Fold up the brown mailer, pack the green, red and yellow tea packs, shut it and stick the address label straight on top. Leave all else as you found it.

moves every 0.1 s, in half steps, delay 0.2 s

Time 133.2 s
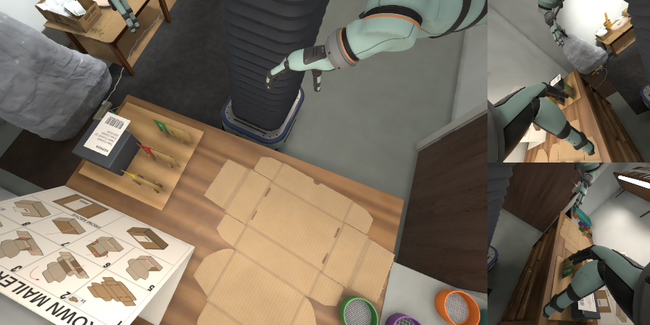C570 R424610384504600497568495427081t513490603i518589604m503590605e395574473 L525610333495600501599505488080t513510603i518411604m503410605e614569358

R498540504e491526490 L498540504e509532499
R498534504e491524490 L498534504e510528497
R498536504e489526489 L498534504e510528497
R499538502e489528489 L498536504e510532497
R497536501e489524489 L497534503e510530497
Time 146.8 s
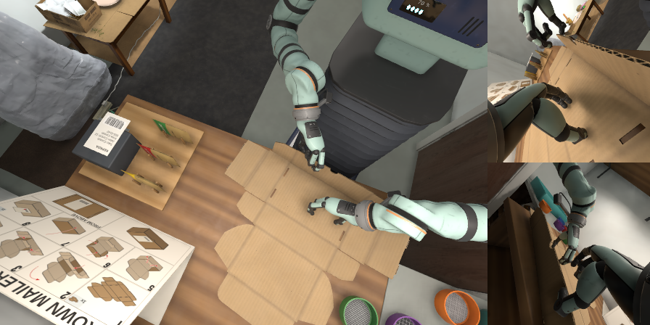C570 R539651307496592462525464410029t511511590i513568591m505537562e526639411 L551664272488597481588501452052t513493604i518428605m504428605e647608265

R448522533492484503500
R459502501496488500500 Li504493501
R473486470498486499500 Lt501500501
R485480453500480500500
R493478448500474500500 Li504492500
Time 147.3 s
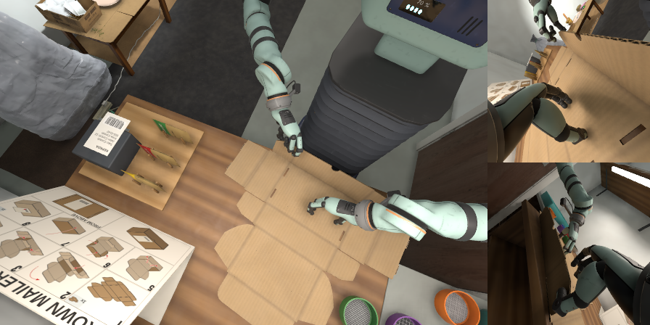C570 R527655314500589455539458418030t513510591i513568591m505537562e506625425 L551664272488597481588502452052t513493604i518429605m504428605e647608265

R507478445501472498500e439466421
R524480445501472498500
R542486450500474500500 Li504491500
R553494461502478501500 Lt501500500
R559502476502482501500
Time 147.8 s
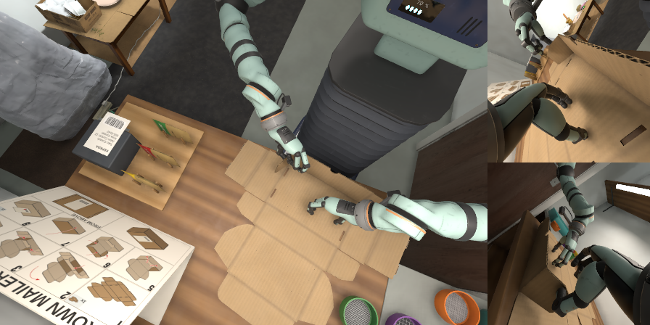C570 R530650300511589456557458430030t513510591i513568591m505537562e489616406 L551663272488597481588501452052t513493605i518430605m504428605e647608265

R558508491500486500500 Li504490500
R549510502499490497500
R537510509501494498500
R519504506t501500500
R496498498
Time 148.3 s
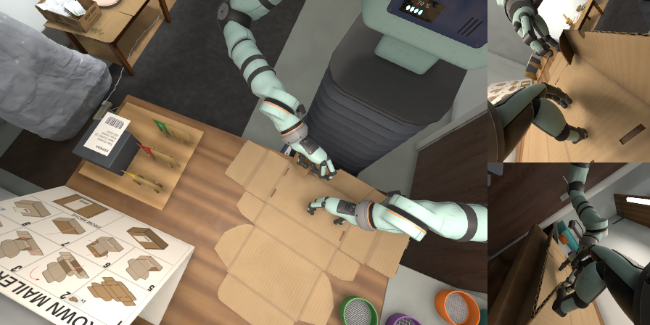C570 R545651297517589458567458438030t512510591i513568591m505537562e491619395 L551663272488597481588502452051t513493605i518429605m504428605e647608265

R464490492500506500500
R437484496500512500500
R421488513500516500500e481476542
R427494526500516500500 L502526501
R458498518500510500500
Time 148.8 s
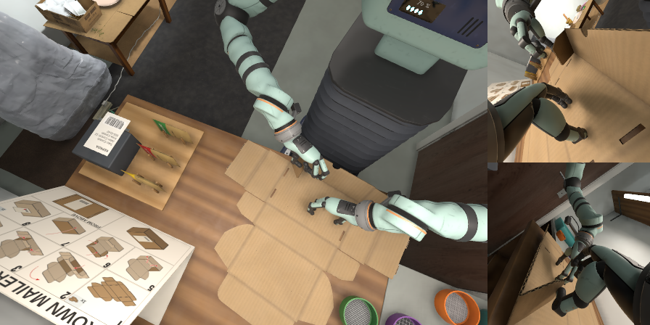C570 R537650297514589458563459434030t513510591i513568591m505537562e489617396 L551663272488597481588502452051t513493605i518429605m504428605e647608265

Li504490500
R498500499
Lt500501500
R488500504501498503500
R448500518505488509500
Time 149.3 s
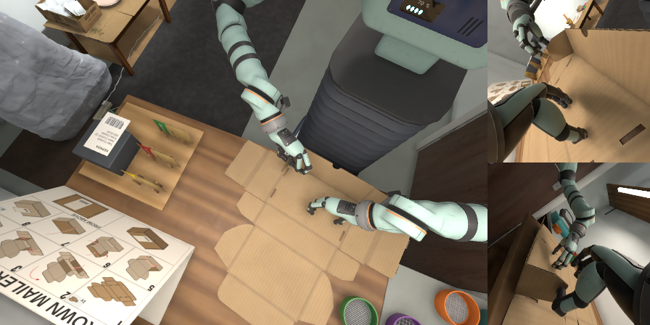C570 R529649300512589457559459431030t513510591i513568591m505537562e487614403 L551663272488597481588502452051t513493604i518429605m504428605e647608265

R408504530509480515500e452430511 Li504489500
R389514528511476515500e470452510
R389526524511474515500e487476499
R393532519509474515500e494488489 Li504489499
R408538514507478514500 Li504488499
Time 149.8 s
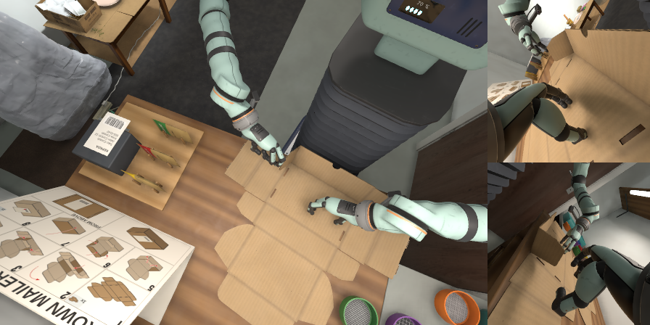C570 R510652307508593464573470438030t513510591i513568591m505537562e480604405 L551663272487597482588502452051t513493604i518429606m504428605e647609265

R441548506507486509500
R474552500504494506500 Li504488499
R492542499
R502526496
R512510492502500501500 Li504488499
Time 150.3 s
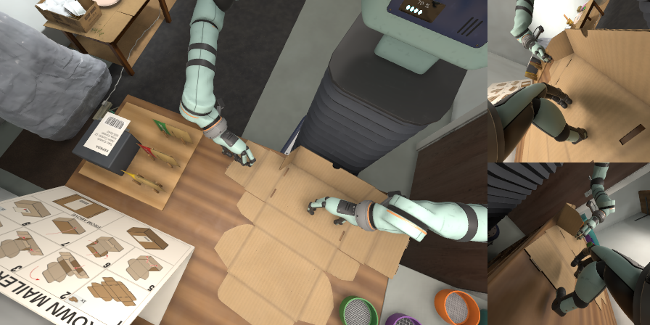C570 R493664309505595470583479448030t513510591i513568591m505537562e481605401 L551663272487597482588502452052t513493604i518429606m504428605e647608265

R518502488
R513502490
R507498494499500497500
R506484496493498491500t500501500 Li504487499
R506470496488494482500
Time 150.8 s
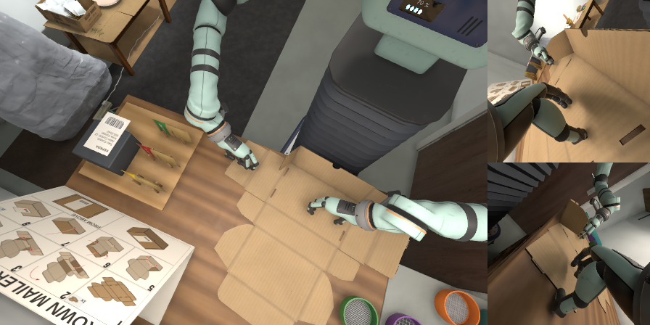C570 R496666308504595470583480448031t513509591i513568591m505537562e482607399 L551663272488597481588502452052t513493604i518429605m504428605e647608265

R507462494485494479500t499503499 Lt501501501
R509462493485494479500t499502499
R515462491488494482500t499505499i500497500 Li504486499
R519466486493496486500t499506499i500496499m500500498 Lt501500500
R525472482498500495500m500500497 Li502494500
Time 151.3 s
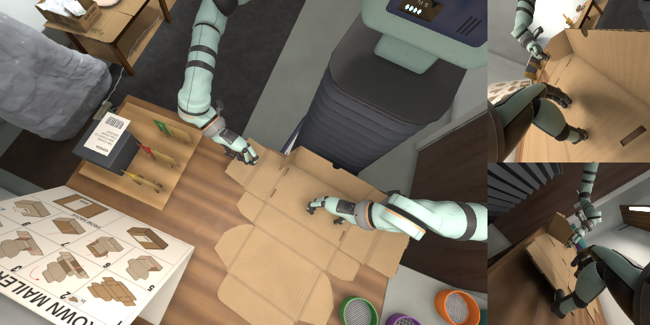C570 R497658308520590461581462454033t514507591i513568591m505537562e483609401 L551663272488597481588501452052t512494605i518429605m504428605e647608265

R528482479505500504500i500498500 Lt501496500i501501501m500502500
R528498479509498515500t500506499i500497500m500500497 Lt501491500i500505501m500504500
R525512480513498520500t500507499i500496500 Lt501491500
R525516480514502519500t500507499i500495499m500500497e486480475 Lt502492500i501503500m500501500
R523516481513504516500 Lt502494500i502501500m500499500
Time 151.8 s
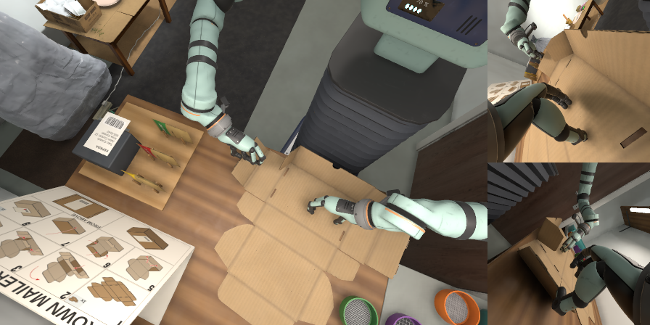C570 R501652305515592464583468454025t513512590i514563591m505537558e481606399 L551664272488597481588502452051t511494605i516431605m504431605e647609265

R515518484509502510500t502506500i501495499m500500497 Lt502496500i502500500
R506520490506502507500t502503501i500497500 Lt502497500
R500520494503502503500t503505501i501495499m500500498 Li502500501m500499500
R499520497504500502500t502501503i500497501m500501498 Lt502498500
R496518498504500502500t502503503i500496500 Lt502499500m500499500
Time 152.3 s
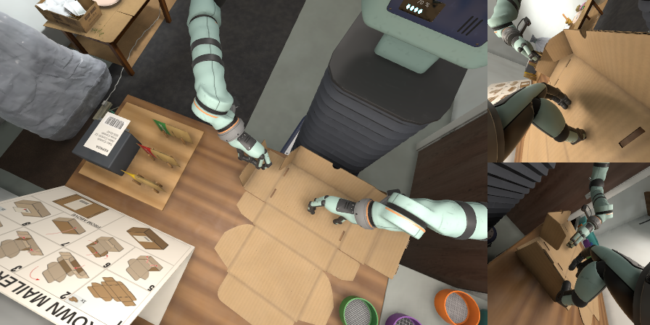C570 R504652303501596472585484449012t512522586i515557590m505537554e477600395 L551664272488597481588501452050t510492604i516429604m504430605e647609265

R496514500t502500505
R496514500500500500500t503501505i501496499 Lm500499500
R496514498t503501505i501495499
R496512498t503501505i501495499
Rt502501505
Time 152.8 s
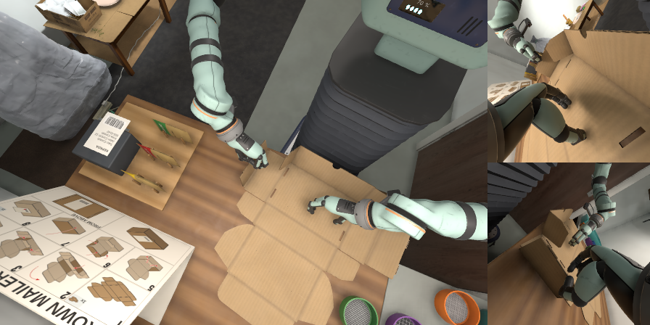C570 R502653303500596474585486449002t513530584i515551589m505538553e477599395 L551664272488597481587502452051t511493604i516430605m504429605e647609265

Ri500497500
Rt502500505i500497500 Lt502499501i502499501
R503512499
Rt502500504i501496499
R503510497501500503500
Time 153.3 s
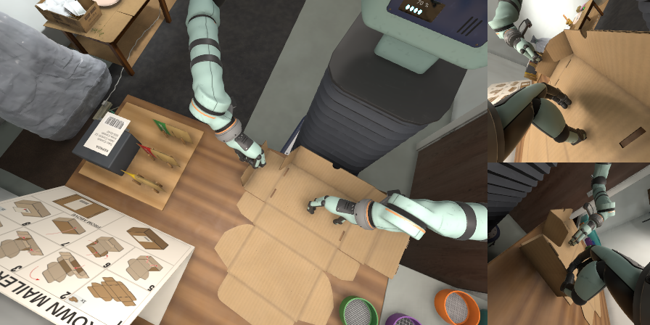C570 R502653303500596473585486449000t514535584i516547589m505538553e477599395 L551664272488597481587502452051t511493604i516430605m504429605e647609265

R509490495500502506500t502499504i501497499
R515468491500502511500t502499505i500497499
R525452482502502512500t501500503i500498500
R534446475504504510500t500501501i500498500
R542450470507504509500t499499502i499501502m500499510
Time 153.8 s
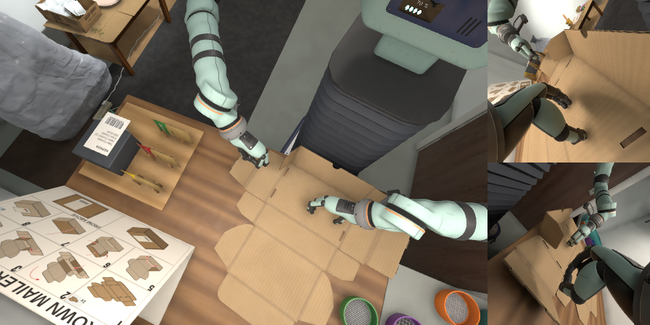C570 R503650303495596473585490448000t515534587i517545589m505538553e476597394 L551664272488597481587502452051t511493604i516430605m504429605e647609265

R531472478504502506500t500502502i500498501
R512490492501500503500
R501498498t500499501i500499500
Rt500501499i500497499m500500499
Rt500502499m500500498 L501500498500500500500
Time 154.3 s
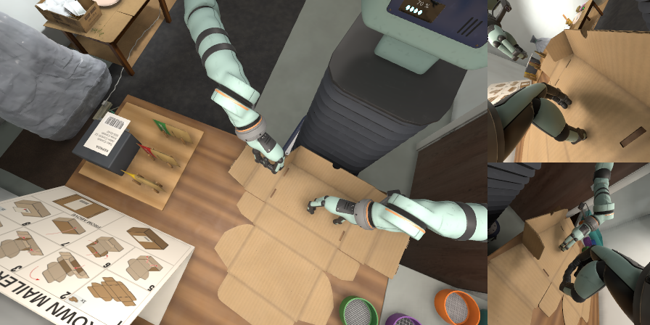C570 R511640298488596477584498446000t515535590i516544592m505536562e474591387 L551664272488597481587502452051t511493605i516430605m504429605e647609265

Rm500500497
Rm500500497 L498500499
hold
Rm500500498
Lt500499500
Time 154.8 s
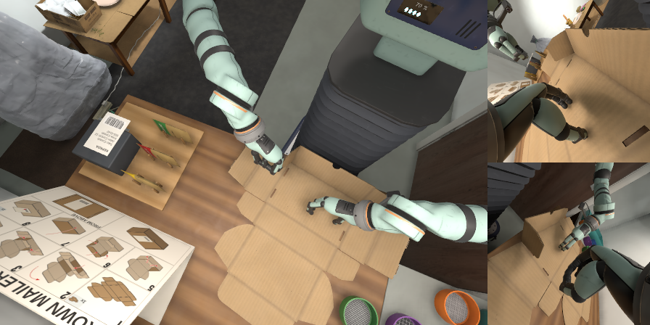C570 R510641297488597477584498446000t514534590i516543592m505537559e474591387 L550663272488598481587502451051t513493605i518429606m504429605e647608265

R486492498497498492500t500500499i500500499m500501500 L504512500t500496500i500502500m500501500
R461482495490494483500t500493500i499507500m500500502 L507524499497498497500
R463484496489496485500t500487501i499514500m500499503 L507530499i500501500
R483494495494498493500t499487501i498514500m500499503 Lt501498500
R496500494t500491500i499509500m500500502 Li502501500m500499500
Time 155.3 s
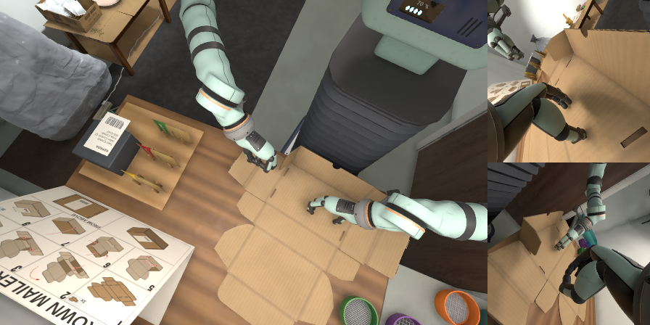C570 R507638297494596473585491448000t514533590i516545592m505537558e474591389 L551664272488597481588501452050t511492605i517429605m504429605e647609265

Rm500501502 Lt503499500
Rt500499500
Li502500501
R499500497
R498502495
hold
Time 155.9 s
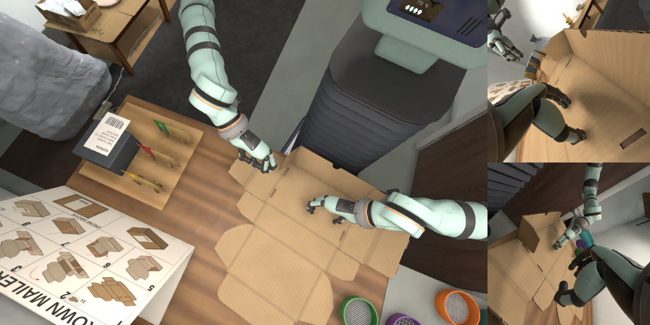C570 R505638297497596471585487449015t514520591i514559592m505537562e474592390 L551664272488597480588501452051t510493604i516429604m504429605e647609265

hold
Lt503499500
hold
R497502501501500498500t500498500i500502500
R477520525497498490500
R450544553492498482500
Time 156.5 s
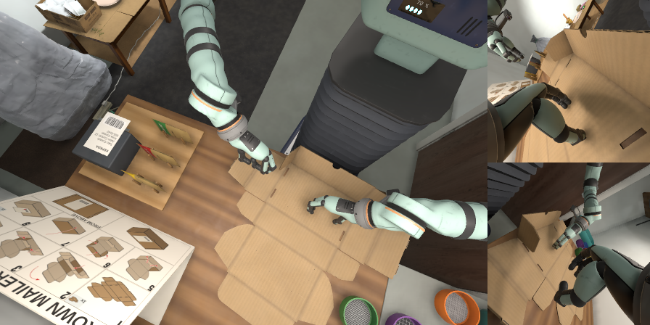C570 R504638296497596471585487449015t514520591i514559592m505537562e474592389 L551664272487597480588502452051t510493604i516429604m504429605e647609265

R448564559489498478500t500497500i500502500
R461572549487498478500t500498500
R486572524491498479500t499496500i499504500
R506562500493496484500
R523534486497494492500 L507528494
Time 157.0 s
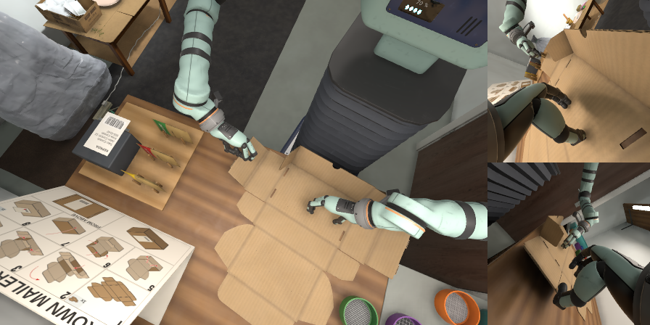C570 R495652309515592463582468453020t514517591i514562592m505537562e479602402 L551664272487597481588502452051t510493604i516429605m504429605e647609265

R532504480498494499500t500501500i500499500
R526486483503496503500t501504499i501496499m500500499
R519482486506500507500t500501500i500498500m500499500
R516482487506502511500i500499500
R517484485507504514500t500502499i500498499m500500499
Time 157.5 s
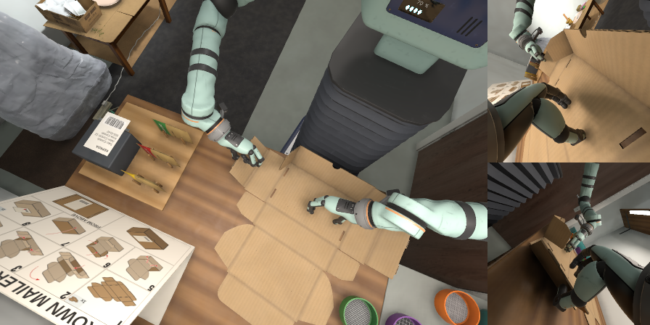C570 R501657305520591462583464457021t513516590i514562591m505537562e483609398 L551664272487597481588502452051t510493604i516429605m504429605e647609265

R514490486511504515500t501505499i501495498m500500497
R512494487513504516500
R508496490509504515500t500505499i500496499m500500497e486474486
R502498494506504511500t500503500i500499500m500500497
R499498497504502506500t500503500i500499500
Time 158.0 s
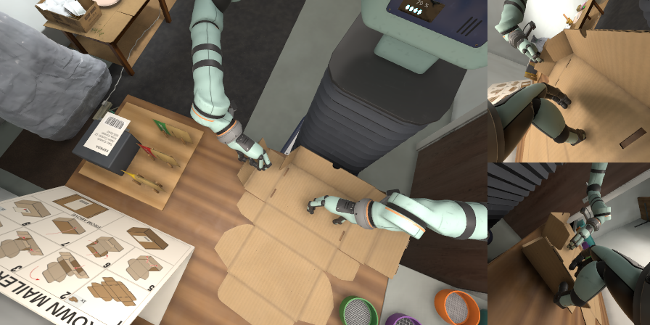C570 R504655303506595470585479451016t514519590i514558590m505536559e479603395 L551664272487597481588502452051t510493604i516429605m504429605e647609265

R497500501503500503500t500501500i500501500m500500497
R496502500503500503500t500501499i500499500
R494502500503502503500t500500499i500501500m500500497
R493500501t500501500i500499500
R494498500502500501500t500501500m500501498
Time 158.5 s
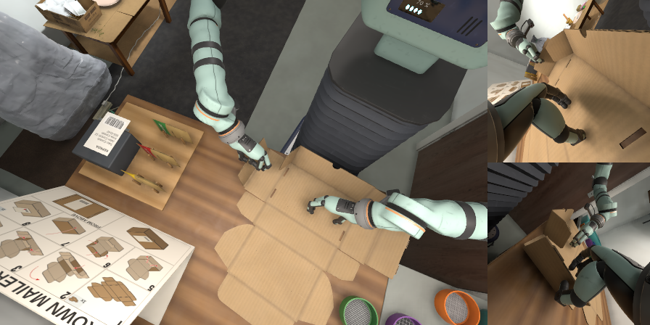C570 R504655303501596473585485450013t514521590i514557590m505537556e478600394 L551664272487597481588502452051t510493604i516429605m504429605e647609265

R494500498t501504499i501494499
Rt501507498i501494499m500501499
Rt501507499i501495499
Rt500506499i500496500
R501498498t500505499i500497500
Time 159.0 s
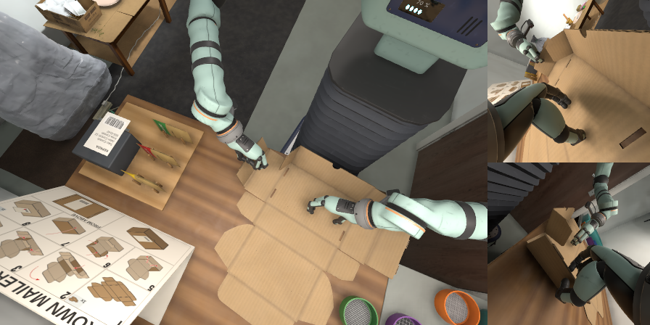C570 R502655304499597474585487449007t515525588i515552589m505538553e477599394 L551664272487597481588502452051t510493604i516429605m504429605e647609265

Rt500504499i500497500
Rt501505499i501497499
Rt501505499i501496500
Rt501505499
Rt501506499i500497500
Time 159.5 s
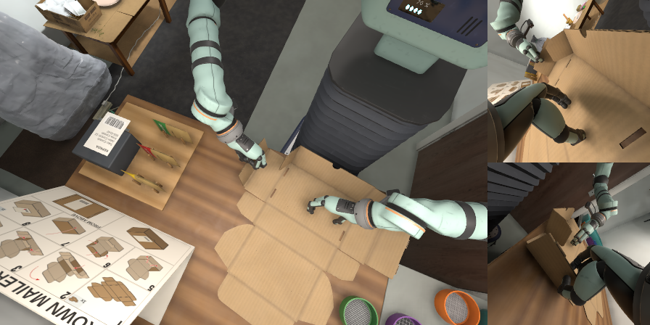C570 R502655304499596474585487449000t515530589i516547589m505538553e477599395 L551664272487597481588502452051t510493604i516429605m504429605e647609265

Rt501506498i500497499
Ri500496499
Rt501506497
R504494495499500502500
R519462486501502509500t501506498
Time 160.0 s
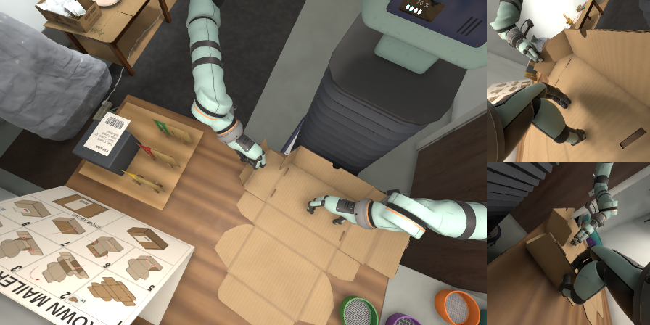C570 R502655304499596474585487449000t515532589i516545590m505538553e477599395 L551664272487597481588502452051t510493604i516429605m504429605e647609265

R534430475504504517500t501505498i501497499
R548432466506504517500
R559448461508504516500t500505498i501496498
R567464456516508524500
R574480450523512533500
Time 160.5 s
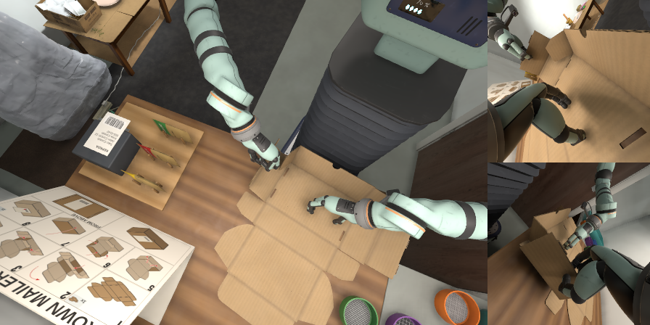C570 R510643298488596477585498447000t515533590i517545591m505538553e474592389 L551664272487597481588502452051t510493604i516429605m504429605e647609265

R581500444524512536500
R581514444521512534500
R554512463513508520500t501504498
R515502489503502503500t500503499i500496498
R477488514490494483500t500502499i500499499
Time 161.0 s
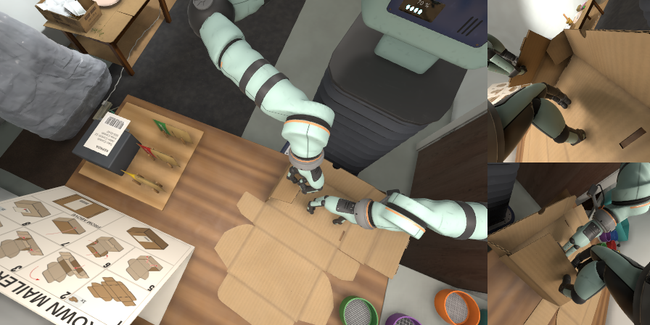C570 R530642286458591497575532442000t514532590i516546592m505538553e482587357 L551664272487597481588502452051t510492604i516429605m504429605e647609265

R450478532480490468500t500500499i500501500
R434482540476488462500t500499500i500502500
R428492544476488462500t501500500i501500500
R431502543480490468500t500499500i500501500
R434508536485494474500t500498500i500502500
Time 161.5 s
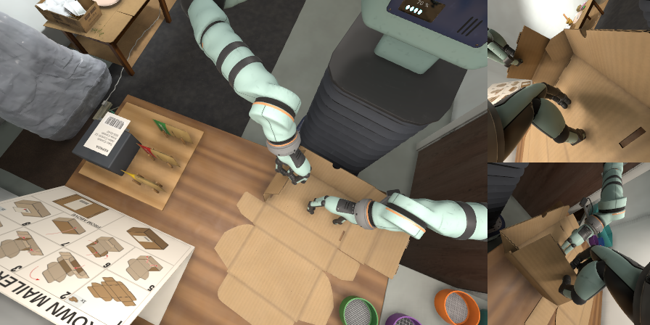C570 R523639291475596485582512444000t514531590i516547592m505538553e477588371 L551664272487597481588502452051t510492604i516428605m504429605e647609265

R436502513489496480500t500492501i499509500m500499503
R441490491494498489500t500489501i499511500m500500505
R462490487498498495500i498509500m500500505
Rm500500505
Rm500500504
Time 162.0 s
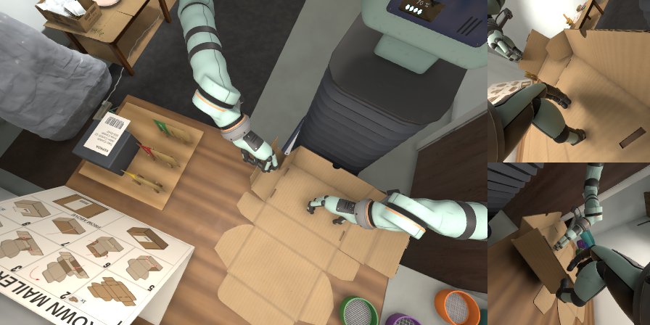C570 R505638296497596471585487450011t514523591i516556592m505537556e474590389 L551664272487597481588502452051t510493604i516429605m504429605e647609265

Rm500499504
R495500491t500498499i500502499
R472504458503498499500
R451512424503496497500t500498500
R451536418502496496500t499496500i499504500
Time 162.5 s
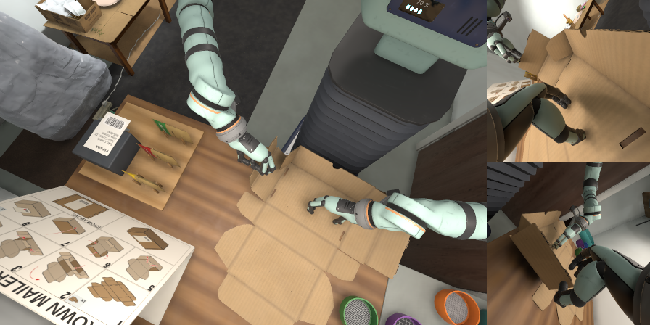C570 R503638295498596471586487450017t514519591i514560591m505536562e474590388 L551664272487597480588502452051t510492604i516429605m504429605e647609265

R464562434500496496500
R487580462499496493500t499495500i499505500
R505590487496498494500t500497500i500502500
R510582496495500496500t499495500i499504500
R510568496t500497500
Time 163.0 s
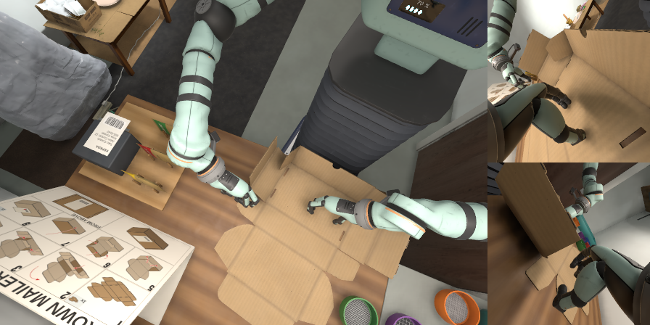C570 R495651279505596472587482454023t513515590i513564591m505536562e482600370 L551664272487597481588502452051t510493604i516429605m504429605e647609265

R509546495
R506526496t500499500i500501500
R510512491
R516504487
R515504489
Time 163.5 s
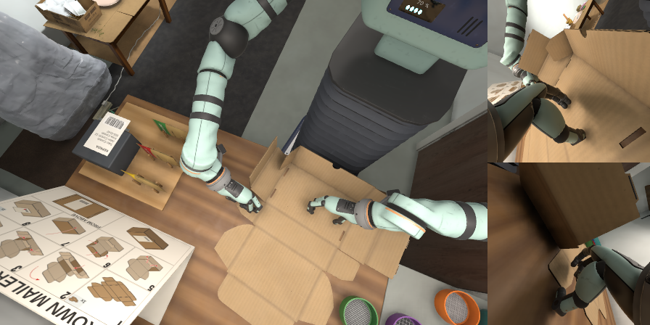C570 R498666278507595470587480454029t513510591i513568591m505536562e489608366 L551664272487597481588502452051t510492604i516429605m504429605e647609265

R510502491
R507490494495498491500
R509476495490496483500
R509466495487494478500t500503499
R511462494486492475500t500503499i500498500
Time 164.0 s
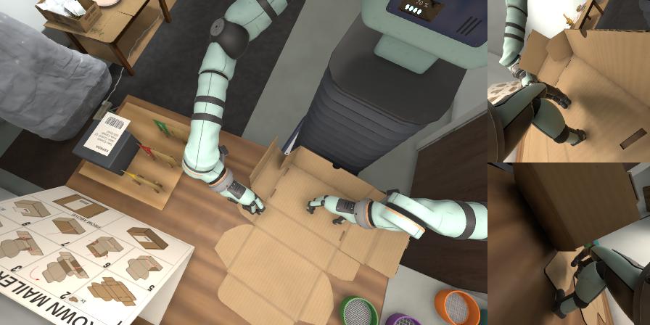C570 R499665277510594468586476455032t513507591i513568591m505536562e489609365 L551664272487597481588502452051t510493604i516429605m504429605e647609265

R515462491486492475500t500507499i501496500
R518466488486494477500m500500498
R523472486489494480500
R526482483493496486500t500506499i500497499m500500498
R528498479502500496500t501506499i500497499m500500498
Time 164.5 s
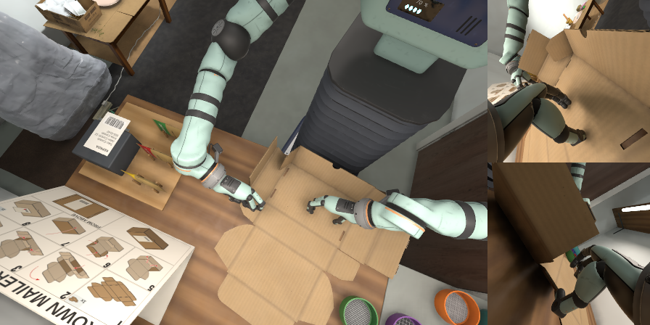C570 R501655276530586458581454464029t513509591i514565591m505536561e490610366 L551664273487597480588502452051t510493604i516430604m504429605e647609265

R528512479510504506500t501507499i500495499e509508493
R528520479517508518500t501505500i500496500m500500498
R527518476519510527500t502504500i501496499
R518502483520508532500t501505499i500496499
R510500491519508534500t501506499i501495499m500501499
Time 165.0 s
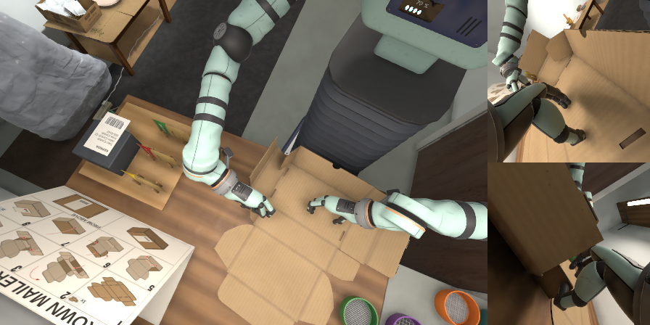C570 R507655272522591464583463458018t513518590i514559590m505536558e491610364 L551664272487597481588502452051t510493604i516429605m504429605e647609265

R504502495518508531500t501507499i501495499
R502502496517506526500t501507499i501494499m500500499
R498500499513504520500t501507499i501495499m500500499
R496500500509506515500t501507498i501494499
R493500501504508506500t501507498i501495499m500500499
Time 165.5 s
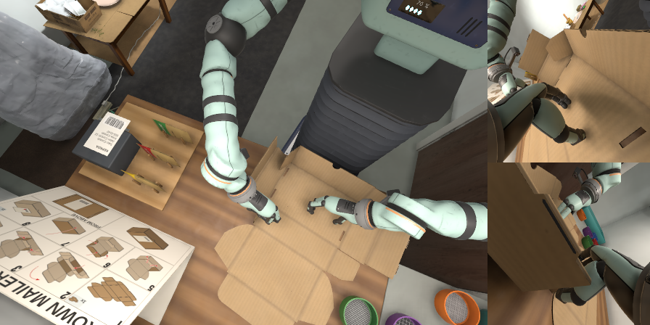C570 R509656270493598479586495449006t514525589i515552589m505537557e488602360 L551664272487597481588502452051t510492604i516428605m504429605e647609265

R495498502502510501500t501507498i501494499
R497500503t501507498i501494499
R498500499500502500500t501507498i501494499
Rt501508497i501493498
Rt501510496i500492497
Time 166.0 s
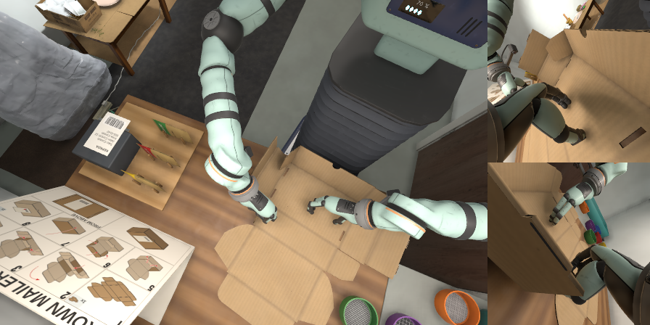C570 R507656271488598483582500443000t515532588i517545588m505537556e486600360 L551664272487597481588502452051t510492604i516429605m504429605e647609265

Rt501511495i500490495
Rt501512494i498489494m500500499
R499502502t501513493i498488493
R502496505t503514492i501487491
R509490515
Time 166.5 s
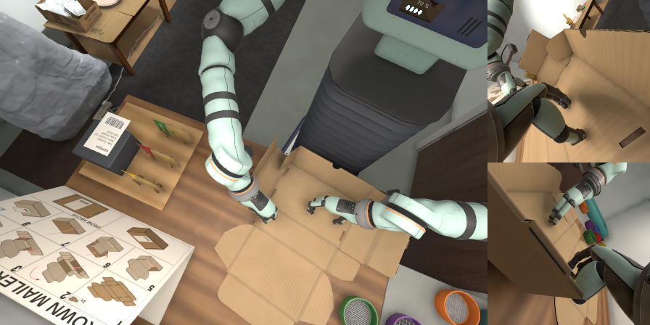C570 R507656271488598483582500443000t514533589i517545590m505537555e486600361 L551664272487597480588502452051t510492604i516428605m504429605e647609265

R517486526496502505500t504516491i503485490
R526486537490502509500
R533494546485504509500t504516490i503484488m500501499
R537504552485504511500t505517489i504484487
R539516553488504508500t505517488i504483486
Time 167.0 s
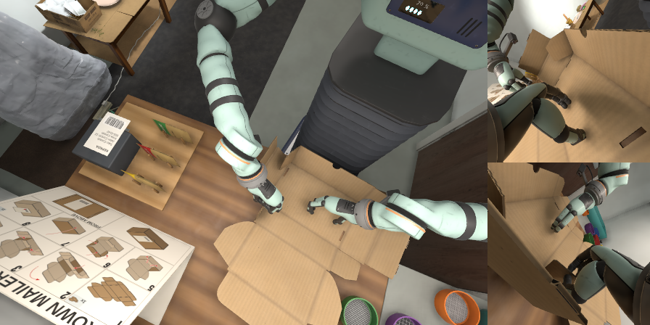C570 R511652277483596477581501442000t513533590i516545592m505537555e482599367 L551664272487597481588502452051t510492604i516429605m504429605e647609265

R535526547494502504500
R524530536t505518488i504482485m500500499
R517530526500498500500
R511530515
R504528506
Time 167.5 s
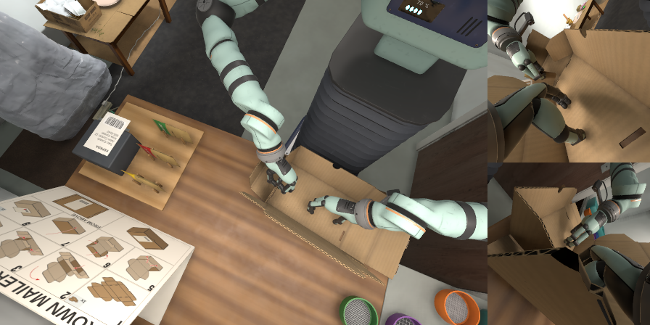C570 R519656289477593470580500439000t514533590i516545592m505538554e481604379 L551664272487597481588502452051t510492604i516429605m504429605e647609265

R500526500
R498528499
R498528499i504483487
R496526498
hold
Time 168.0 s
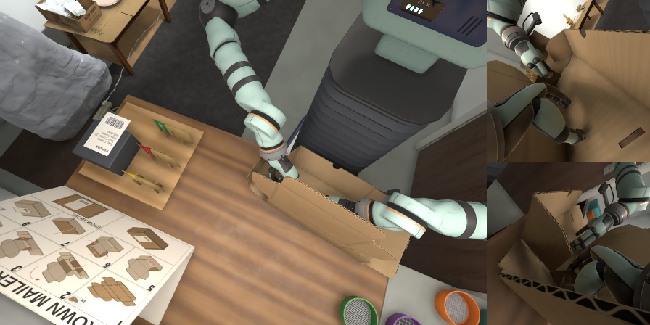C570 R521660291477592469580499440000t514533589i516545591m505538552e482606382 L551664272487597480588502452051t510492604i515428605m504429605e647609265

hold
L502508494t503500501i501500501
L507484492502496496500t503501501m500499500
L531444487504482510500t502503500i502500500m500498500
L559408487508468527500t501503500i502499500m500498500
L590418496511460532500
L610442506512460533500e655504565
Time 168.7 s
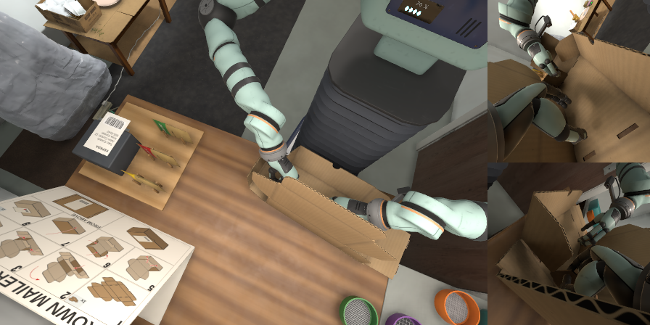C570 R521660291478592469580499440000t514532589i516544590m506539551e482606382 L556656271484597481592508461053t512493604i517428605m504428605e652607264

L610458527512460535500
L603470548511462532500
L585492562506472522500
L558516565502486512500
L516548530500494504500
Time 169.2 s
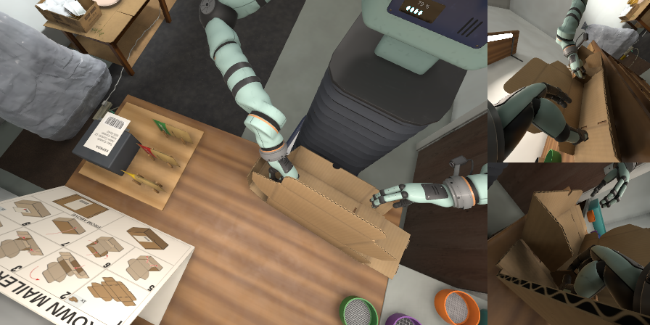C570 R521660291477592469580500440000t514532589i516544590m505539551e482606382 L583643278462590481592538497055t513495604i518427605m504427605e691609284

L481568492
L473540472501504498500
L474498468501512498500
L469476470502518501500
L461472473502524501500
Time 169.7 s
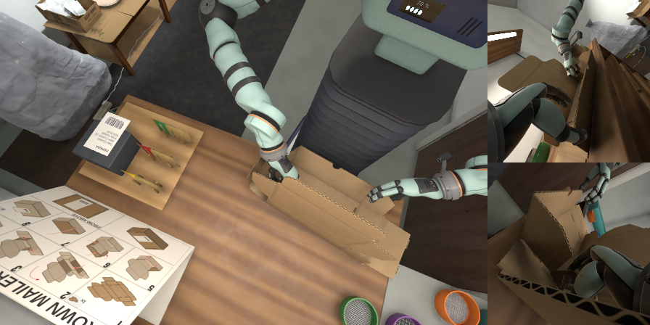C570 R521660291477592469580500440000t514532589i516544590m505539551e482606382 L584653281459589481591541499055t513495604i518427605m504427605e696615296

L450472484500528500500
L441476498501530498500t499498500
L438484514501528498500
L441490528500524500500t499496501
L451500541500518500500t500495501
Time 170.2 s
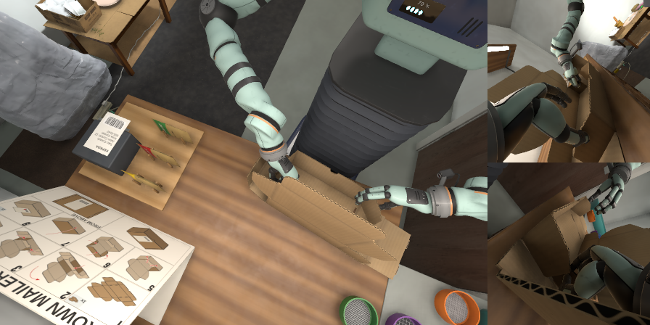C570 R521660291477592469580500440000t514532589i516544590m506539551e482606382 L572647278456589491588541477059t512498604i518427605m504427605e684602273

L462508547501514498500t500494501
L475514546503510499500t501494500
L489514539502508501500
L495508522
L498500504t502499500
